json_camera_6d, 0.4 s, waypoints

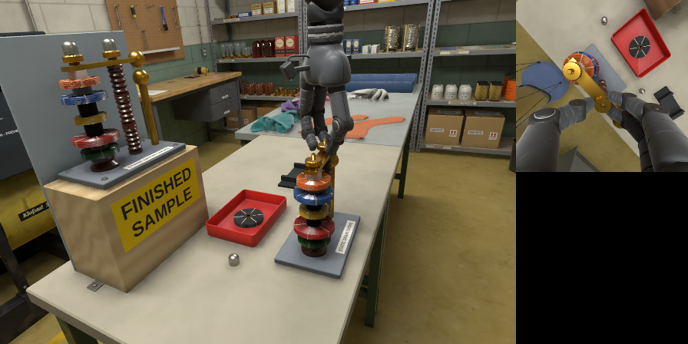R 129 -60 613, 8 91 42, -34 -37 86, 22, tips 0 -24 176, 15 19 178, -15 22 178. Base. Camera 1306, -8 -91 -41
{"arm": {"position": [0.129, -0.060, 0.613], "rotation": [-0.935, 0.214, -0.281, -0.344, -0.367, 0.864], "gripper": 0.022, "thumb": [0.000, -0.024, 0.176], "index": [0.015, 0.019, 0.178], "middle": [-0.015, 0.022, 0.178]}, "base": [0.000, 0.000, 0.000]}

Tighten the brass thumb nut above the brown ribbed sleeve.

{"arm": {"position": [0.128, -0.060, 0.613], "rotation": [-0.944, -0.062, 0.323, 0.319, -0.417, 0.851], "gripper": 0.002, "thumb": [0.000, -0.007, 0.172], "index": [0.015, 0.010, 0.174], "middle": [-0.015, 0.009, 0.175]}, "base": [0.000, 0.000, 0.000]}
